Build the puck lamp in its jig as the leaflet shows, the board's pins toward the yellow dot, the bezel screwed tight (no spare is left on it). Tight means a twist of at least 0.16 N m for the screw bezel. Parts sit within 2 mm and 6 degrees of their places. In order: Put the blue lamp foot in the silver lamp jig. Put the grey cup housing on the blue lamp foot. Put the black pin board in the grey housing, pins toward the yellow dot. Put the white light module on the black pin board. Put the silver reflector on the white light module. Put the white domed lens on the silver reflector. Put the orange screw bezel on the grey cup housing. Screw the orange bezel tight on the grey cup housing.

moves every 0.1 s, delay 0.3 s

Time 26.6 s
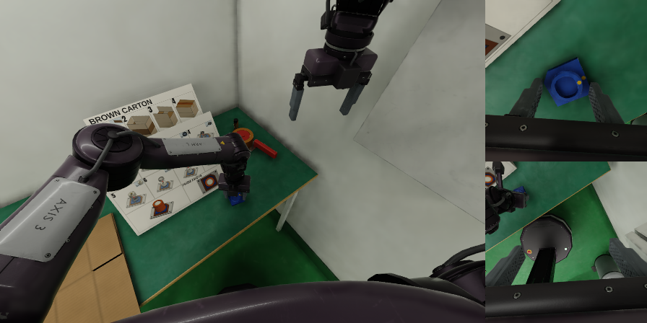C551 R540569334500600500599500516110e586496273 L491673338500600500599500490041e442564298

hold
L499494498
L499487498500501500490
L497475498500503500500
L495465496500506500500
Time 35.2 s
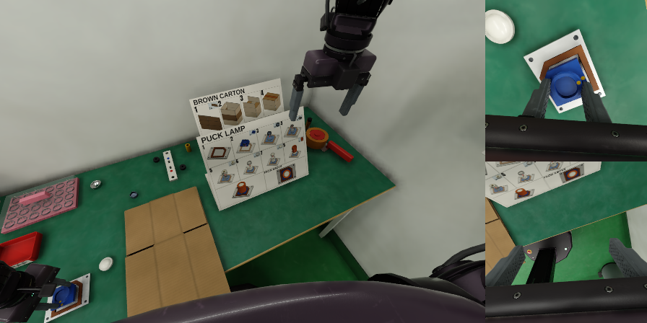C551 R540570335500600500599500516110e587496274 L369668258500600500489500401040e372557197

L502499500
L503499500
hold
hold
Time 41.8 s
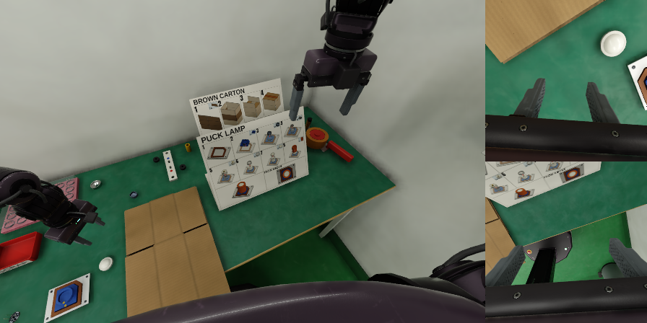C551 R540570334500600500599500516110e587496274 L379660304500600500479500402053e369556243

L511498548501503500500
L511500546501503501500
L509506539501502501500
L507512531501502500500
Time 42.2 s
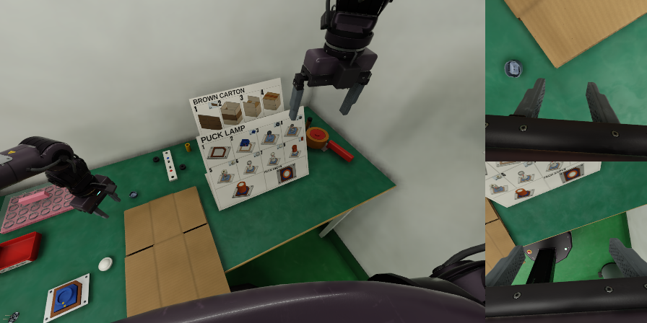C551 R540569334500600500599500516110e587496273 L384660329501600499474500403053e378557263

L504514516
L502511505
L500506499
hold
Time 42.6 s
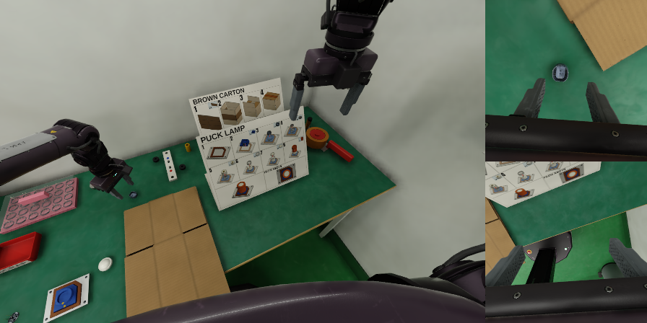C551 R540569334500600500599500516110e587496273 L387664342500600500471500404053e388561275

hold
hold
L500502499500500500487
L500507498
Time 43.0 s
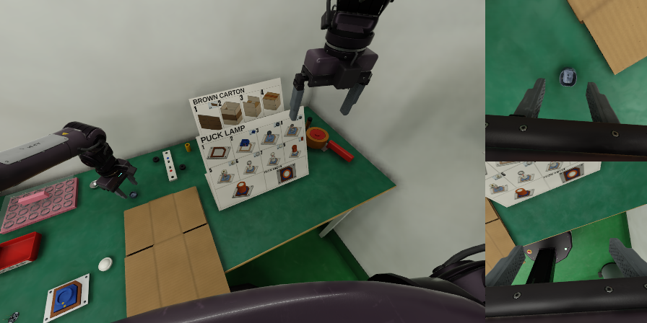C551 R540569334500600500599500516110e587496273 L387667343500600500471500404053e389562276

L501512497
L501514497
L500512497
L500508498
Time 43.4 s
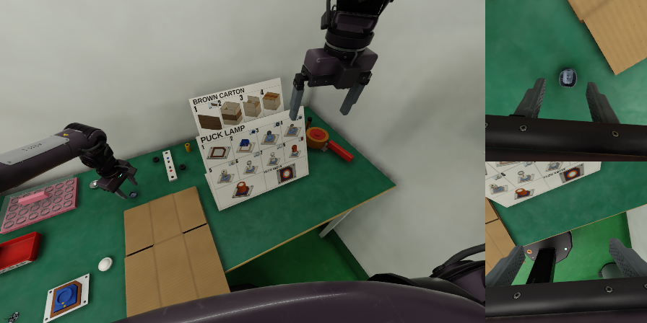C551 R540569334500600500599500516110e587496273 L387669342500600500471500404053e389564276

L501504499
hold
hold
hold
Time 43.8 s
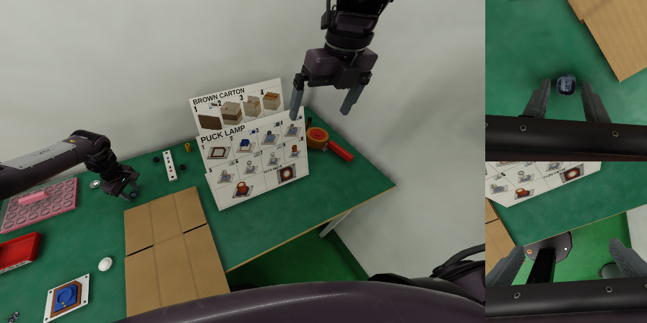C551 R540569334500600500599500516110e587496273 L387674342500600500471500404040e390567277

hold
hold
L500499498
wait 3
L501498499500500501480
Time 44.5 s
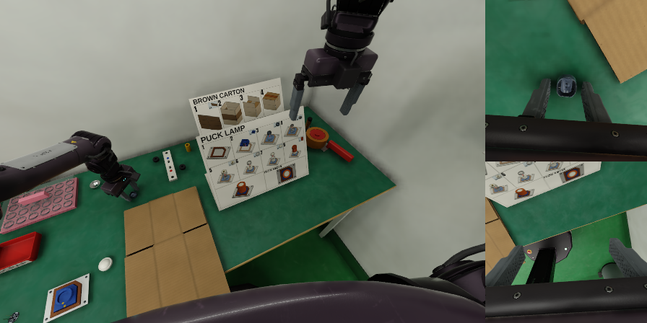C551 R540569334500600500599500516110e587496273 L387674342500600500471500404040e390567277

hold
L501499499500500500500
hold
hold
hold
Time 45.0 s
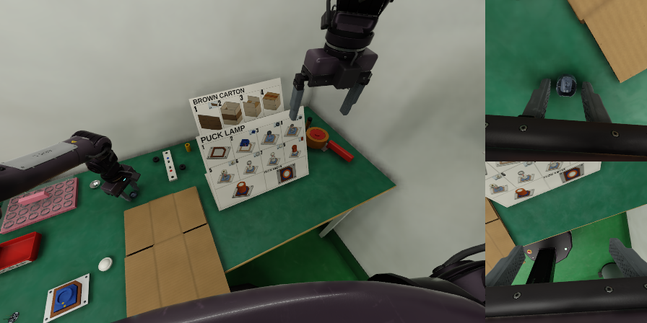C551 R540569334500600500599500516110e587496273 L387674342500600500471500404040e390567277

hold
hold
L500496498500500500494
L500491498
L500482496
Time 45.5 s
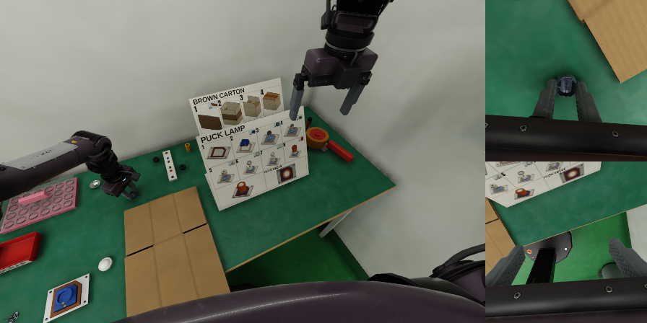C551 R540569334500600500599500516110e587496273 L387674342500600500471500404025e390567277

L500473493500499500500e491484493
L498470486500497500500e486481487
L496476476500494500500e481486479
L495485474500494500500e483491478
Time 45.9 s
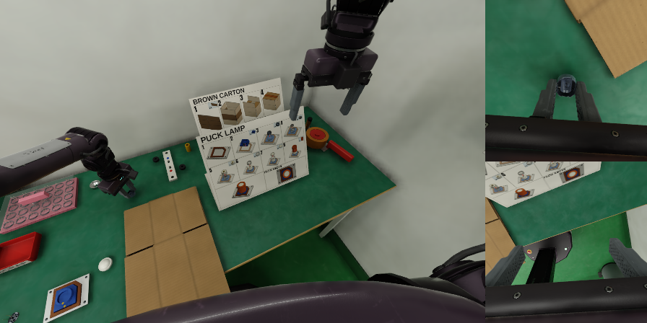C551 R540569334500600500599500516110e587496273 L386667341500600500472500404025e387562274

L497492480500495500500
L499496489
L500498496
hold
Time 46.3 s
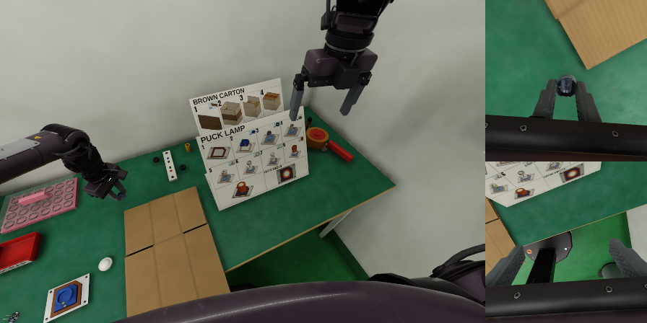C551 R540569334500600500599500516110e587496274 L384660332500600501480500402025e379557265

hold
hold
L500498493500498500500
L498498486500497500500
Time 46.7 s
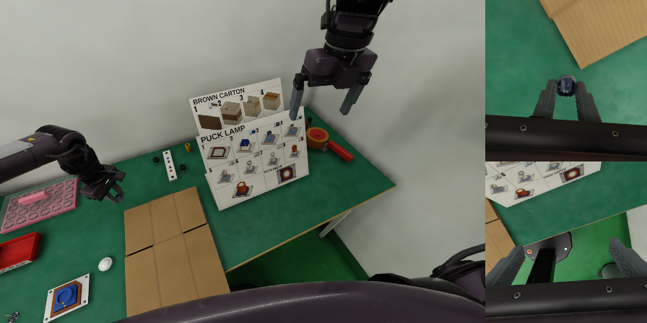C551 R540569334500600500599500516110e587496273 L384660331500600500480500402025e378557264

L496499475500495500500
L494499465500492499500
L492499456500489499500
L490500451500488500500
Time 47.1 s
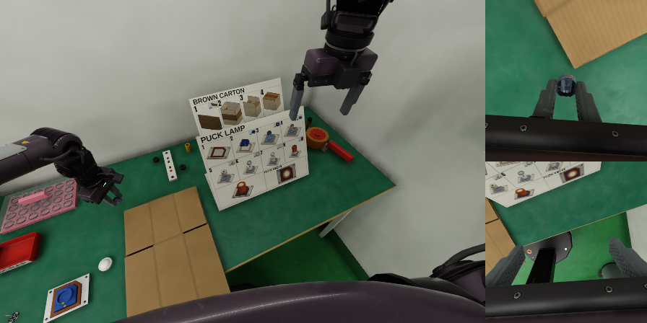C551 R540569334500600500599500516110e587496273 L383659323499600500486500401025e375557258

L490500449500488500500
L491499449500488500500
L491499450499488500500
L491499450499488500500
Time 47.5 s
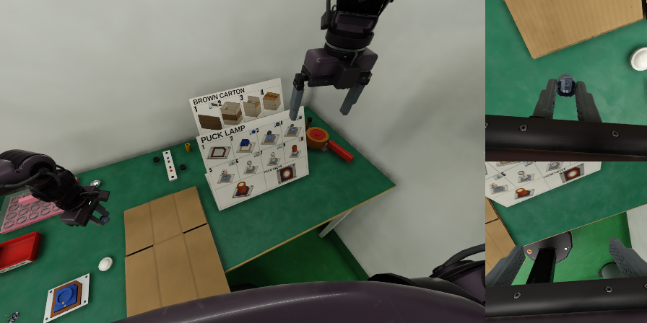C551 R540569334500600500599500516110e587496273 L379660305500600500502500400025e368557239

L491499449500488500500
L491499449500487500500
L490499449500487500500
L491501451500488500500e512500454
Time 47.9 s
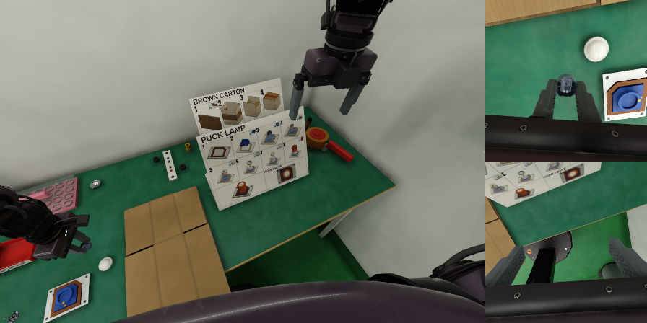C551 R540569334500600500599500516110e587496274 L374659283500600500521500402025e367557217

L493507458500490500500e512501464
L495512468499493500500e508502478
L497513482499496500500e503501493
L499512493e498498502
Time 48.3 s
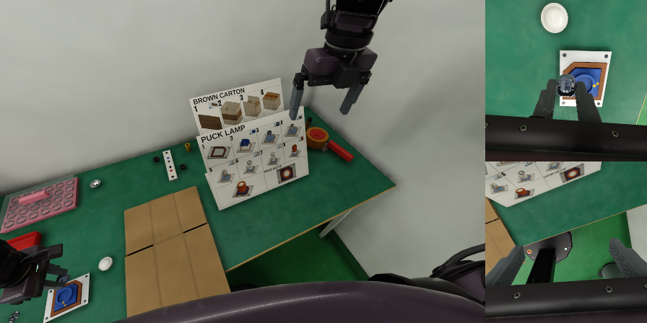C551 R540569335500600500599500516110e587496274 L370661263500600500538500408025e372557197

L500507499e498499504
Le500500501
hold
hold
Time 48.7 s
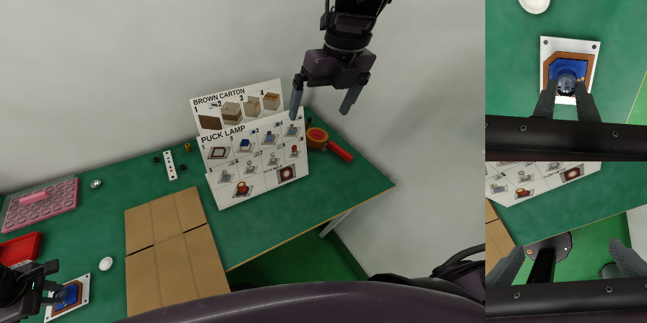C551 R540570335500600500599500516110e587496274 L369666258500600499541500409025e372557196

hold
hold
hold
L501499501
